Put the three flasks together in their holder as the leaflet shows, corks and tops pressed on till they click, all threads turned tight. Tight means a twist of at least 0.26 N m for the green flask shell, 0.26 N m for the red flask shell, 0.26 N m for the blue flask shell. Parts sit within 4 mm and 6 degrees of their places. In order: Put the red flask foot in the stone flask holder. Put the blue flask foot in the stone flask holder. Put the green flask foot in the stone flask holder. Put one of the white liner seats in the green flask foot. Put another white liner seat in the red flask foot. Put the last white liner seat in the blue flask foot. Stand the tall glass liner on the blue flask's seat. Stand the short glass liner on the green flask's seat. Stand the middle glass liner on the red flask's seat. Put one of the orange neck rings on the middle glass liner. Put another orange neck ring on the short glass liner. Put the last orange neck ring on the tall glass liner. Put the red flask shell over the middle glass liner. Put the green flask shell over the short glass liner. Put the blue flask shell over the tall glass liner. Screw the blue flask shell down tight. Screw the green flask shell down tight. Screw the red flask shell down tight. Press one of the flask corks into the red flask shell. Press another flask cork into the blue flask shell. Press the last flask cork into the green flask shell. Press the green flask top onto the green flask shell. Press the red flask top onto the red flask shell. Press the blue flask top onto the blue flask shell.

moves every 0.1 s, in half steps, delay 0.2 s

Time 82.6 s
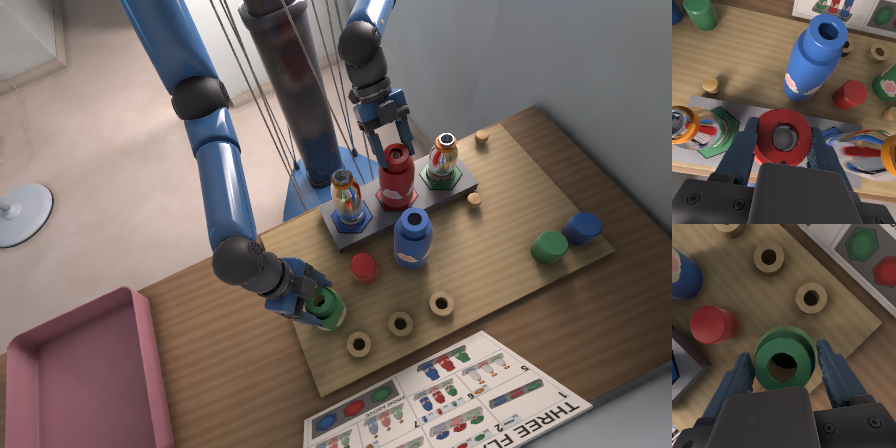C563 R463674293538592491478500403062e418610374 L506656363522579442406500465052e509619474

L496504499501564498500
L497504500501562498500
L497504500501552498500
L497504500500540500500
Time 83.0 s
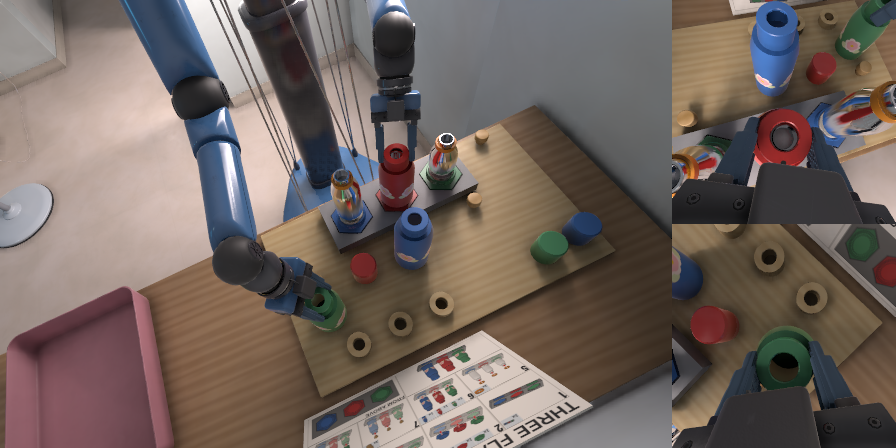C563 R463674293538592491478500403052e418610374 L506656362493579439401500511052e504618478

L497504500500528500500
L497504500500516500500
L497504500500508500500
hold
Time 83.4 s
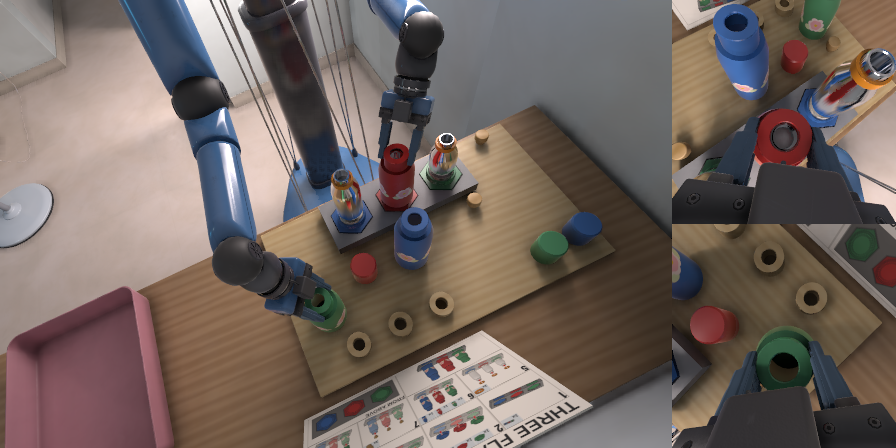C563 R463674293538592491478500403052e418610374 L506656363475579443408499539052e502619473

hold
L498504499501500498518
hold
hold
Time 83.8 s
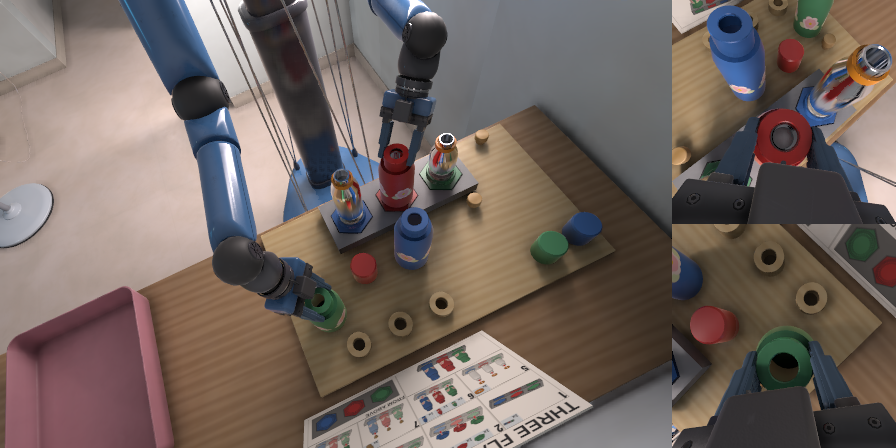C563 R463674293538592491478500403052e418610374 L505656363473579444410500543052e502619472

L500502500
R500498500 L500498500
R502482501 L500482500
R503458503 L502464501
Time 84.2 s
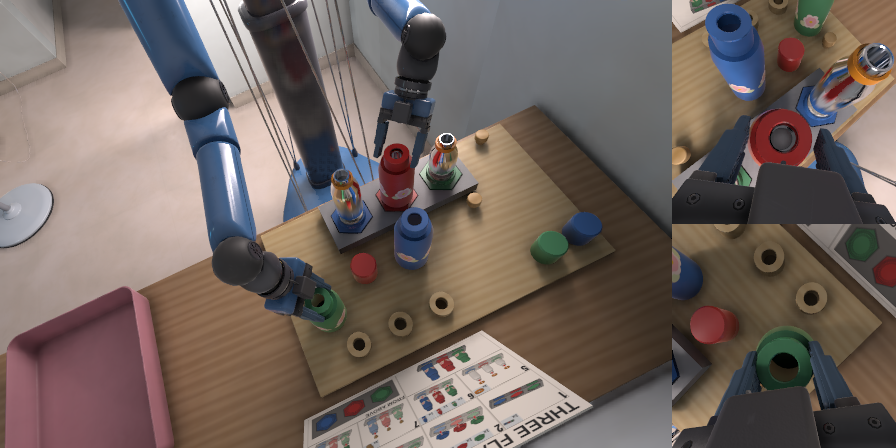C563 R463674293538592491478500403052e418610374 L505657362473579445410500543070e502619472

R511430509500498500500 L505456504
R525408517500496500500 L509456508
R540394524500492500500 L531464522501496498500
R552392531500490500500 L555476540504492498500
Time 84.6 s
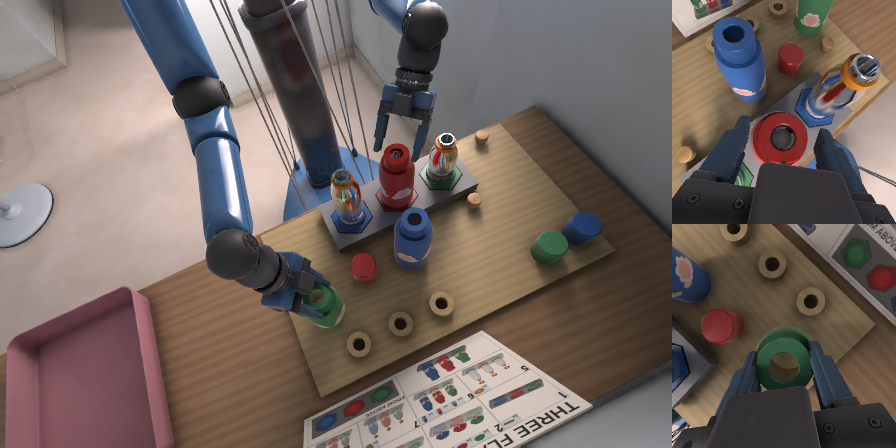C563 R464665294538592491478500402052e418611376 L506651363473579445410500543070e502619471

R563396540500488500500 L581482555507490498500
R570400547501486498500 L599482562508488496500
R575410553501484498500 L607484565508484496500
R580420560500484497500 L609490565508480496500
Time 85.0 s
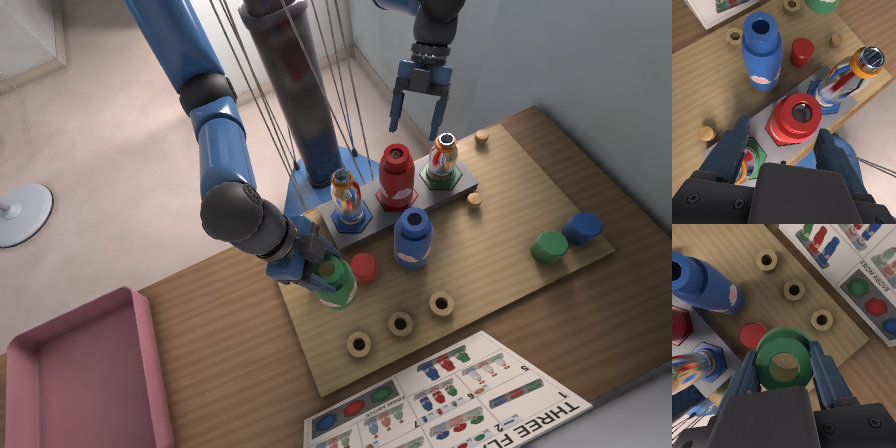C563 R474642301538592493485499401052e423610376 L517644371477581446408500539070e499619472

R587432568501482496500 L613496561510474498500
R589442574501478496500 L616500557513470497500
R590456580500476497500 L618504557514468496500
R590470586500476497500 L620504556513468497500
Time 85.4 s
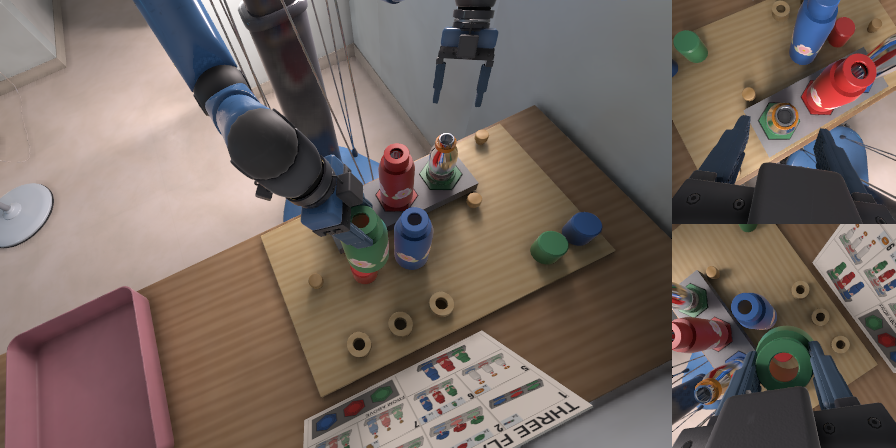C563 R489626312540592497495499400052e431608375 L538642383485584447404500527070e495619468

R587484593503474497500 L609500552511470499500
R583494598503472497500 L593498547511472499500
R576506603501472498500 L566496536508478499500
R569516605500472500500 L541496523506484499500
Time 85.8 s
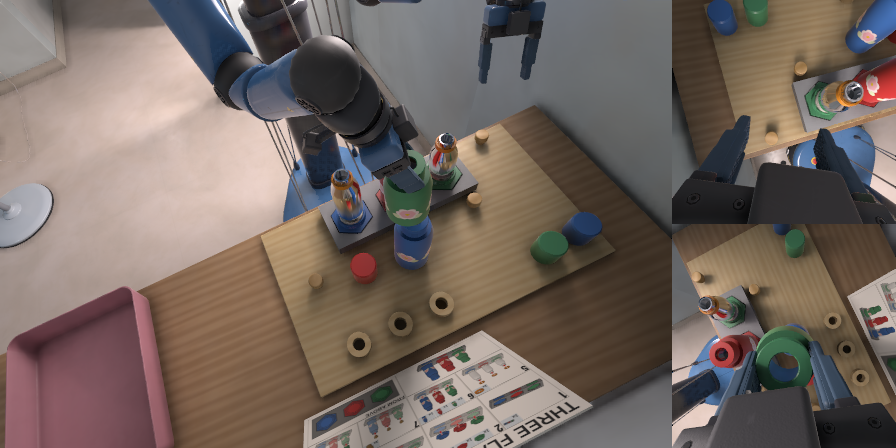C563 R511618332541591506515500401052e440606379 L566642396499589454400499502070e502620460

R563524607500472500500 L520496511
R555528606500470500500 L505498504501496498500
R548530600499470502500
R536530589497474503500
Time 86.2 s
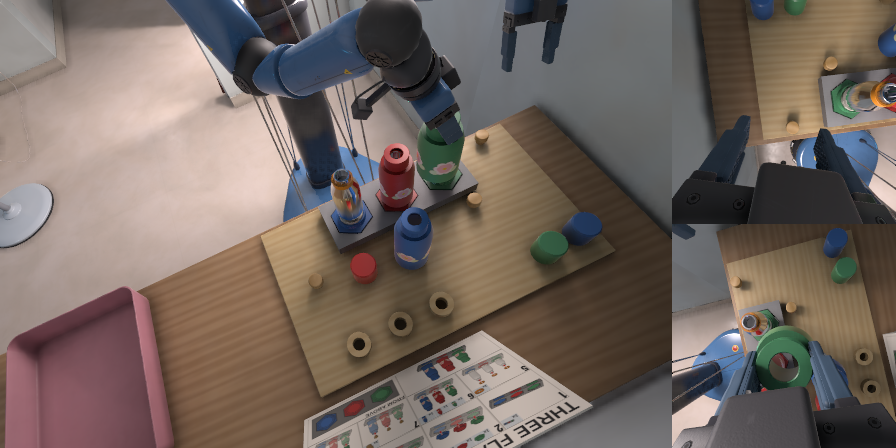C563 R527621355539591515536500407052e447606387 L576641402504590458401500490070e507620457

R522522564497478503500
R510514539500482503500
R505506517502490501500
R500500503500496500500
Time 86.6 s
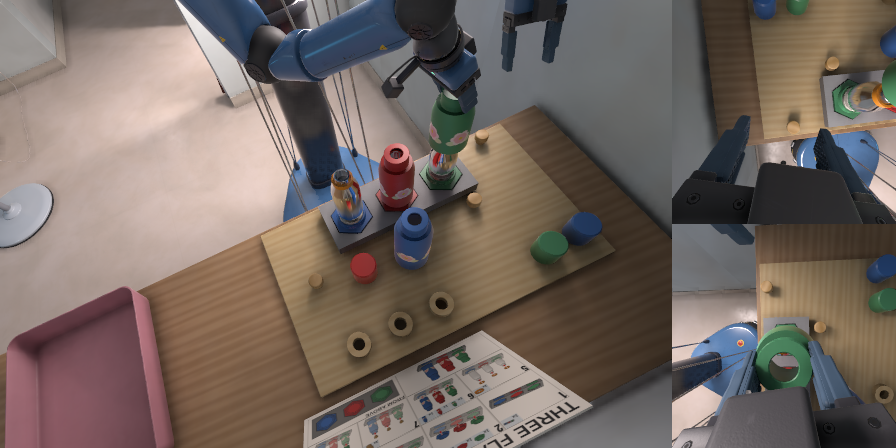C563 R535627375533592521554499416052e450607394 L576641402505591458401500489070e506620457

R498498499
L500500500
hold
hold
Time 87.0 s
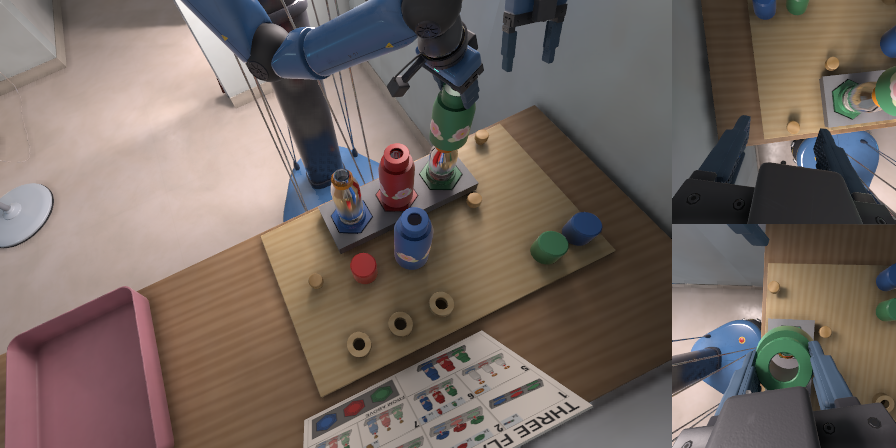C563 R536628377532592523558500419052e451606394 L576641402505591458401500489070e506620457

R499498502
R499498502
hold
hold
